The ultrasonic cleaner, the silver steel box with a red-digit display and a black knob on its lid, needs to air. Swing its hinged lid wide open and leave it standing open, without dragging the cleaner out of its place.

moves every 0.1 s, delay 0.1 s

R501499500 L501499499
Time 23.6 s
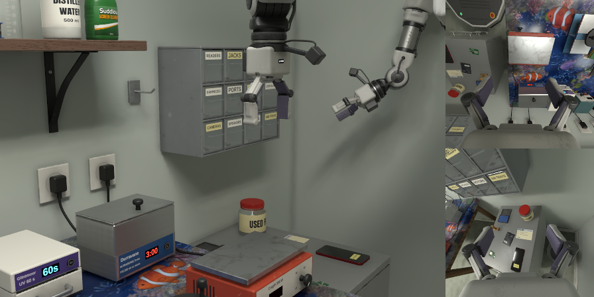C511 R591552662416554511534535587096e662448656 L521533484500600500438500421096e543451413

L500501499500500501500
L498505499500499503495
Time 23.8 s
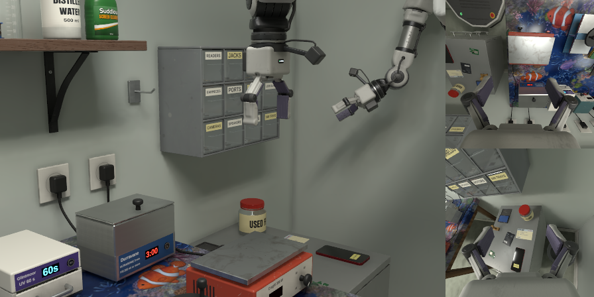C511 R591552662417554511534535587096e662448656 L521533484500600500438500421096e543451413

L493511500500498506500
L486518501501496509484
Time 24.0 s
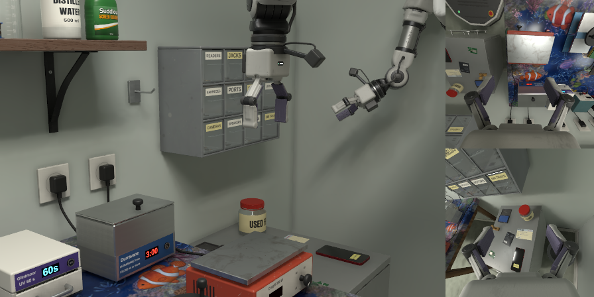C511 R591552662417554511534535587096e662448656 L520534484498600500439499421091e543451413

L478526502502495513500
L471531503503494516470
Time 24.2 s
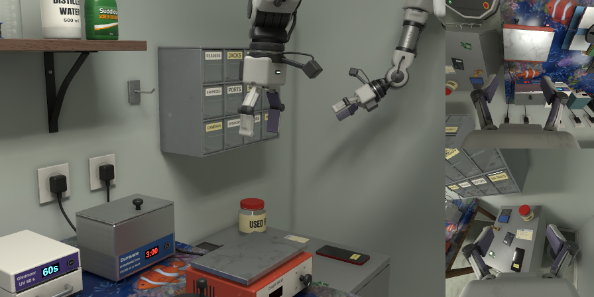C511 R591552662417554511534535587096e662448656 L516539484491600500442495419076e541451415

L465534505505494518500
L461535506506495519460
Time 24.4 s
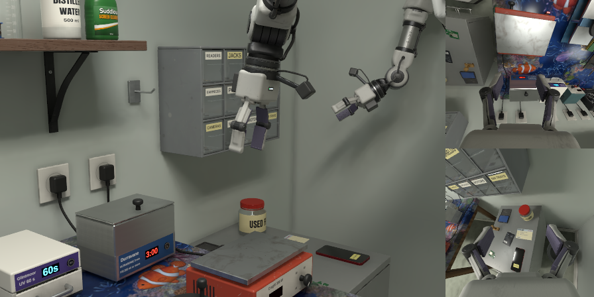C511 R591552662417554511534535587096e662448656 L508547485477597502447490416051e537451420

L458536507509497519500
L456535509511498518467
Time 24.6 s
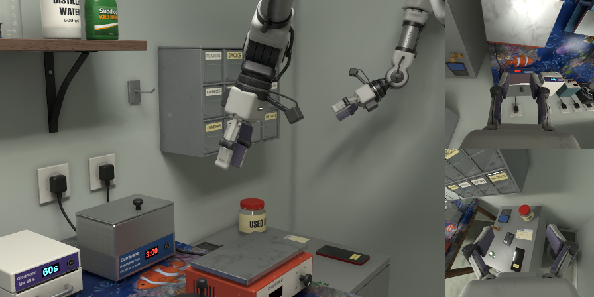C511 R591552662417554511534535587096e662448656 L499555487465593506451487414025e533451426

L456535510512500515500
L456535511513502512487
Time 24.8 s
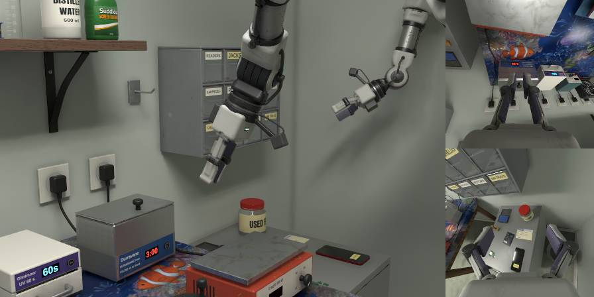C511 R591552662417554511534535587096e662448656 L490562489455589513453489413004e528453433

L457536513512505508500
L459537514511507503500
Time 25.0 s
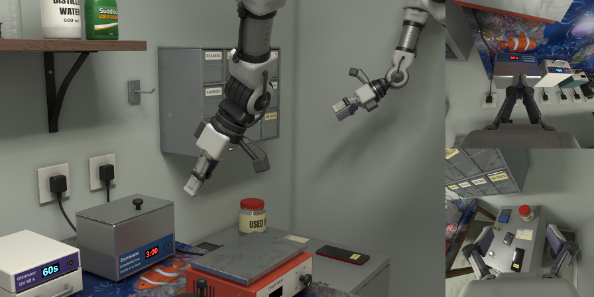C511 R591552662417554511534535587096e662448656 L484567490451585519452492413000e526454438

L467535514507508499500
L474531512503507497500
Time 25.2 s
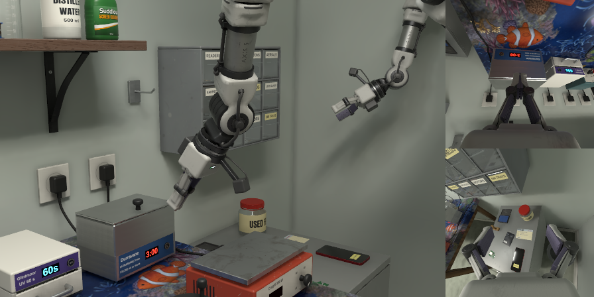C511 R591552662417554511534535587096e662448656 L476575493452583527448497415000e521457447

L482523509500506497500
L490515506499504497500
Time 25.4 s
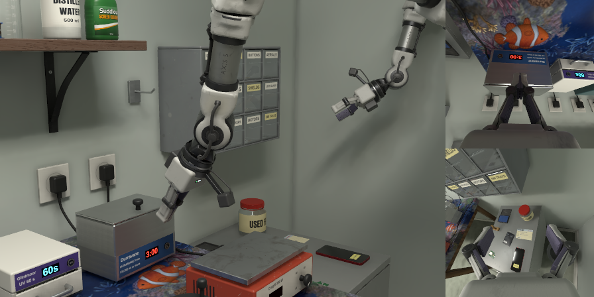C511 R591552662417554511534535587096e662448656 L470582496456584530443499418000e517463459

R502499499 L495507503
L499502501
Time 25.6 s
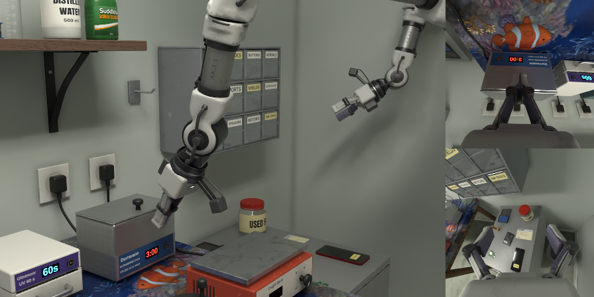C511 R591552662417554511534535587096e662448656 L469584497458585530441500419000e516465462

hold
hold
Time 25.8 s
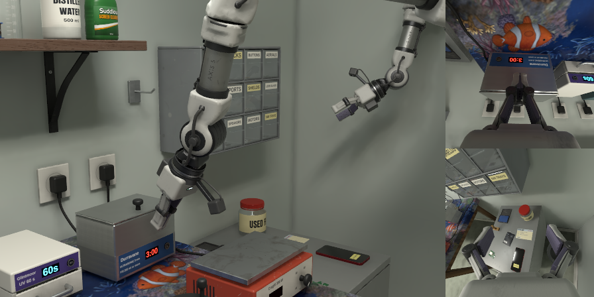C511 R591552662417554511534535587096e662448656 L468585497458585531441500419000e516465463

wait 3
L502496500
hold
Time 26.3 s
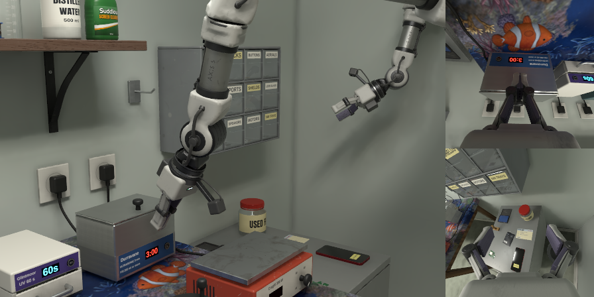C511 R591552662417554511534535587096e662448656 L468585497458585531441500419000e516465463

hold
hold
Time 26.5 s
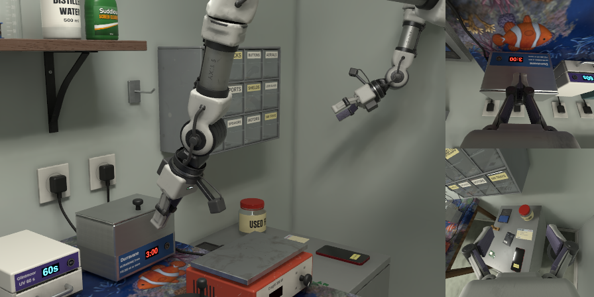C511 R591552662417554511534535587096e662448656 L469584497457585531441500419000e516465462

hold
L500497500
L498496501
L497495502
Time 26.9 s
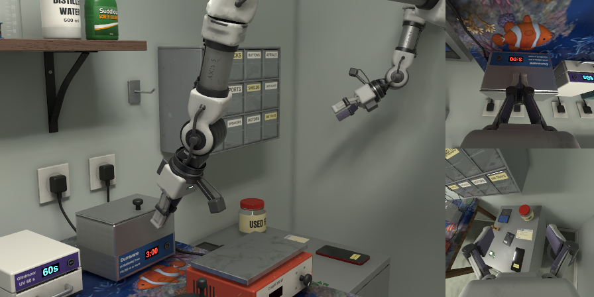C511 R591552662417554511534535587096e662448656 L468584497458585531441500419000e516464463

L497495503
L497496503500501500500
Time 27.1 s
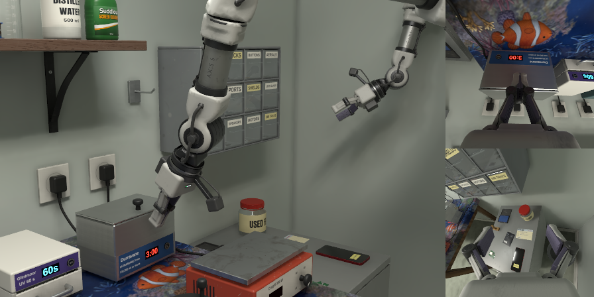C511 R591552662417554511534535587096e662448656 L467583498457585531441500419000e516464463

L498497503
L498498502
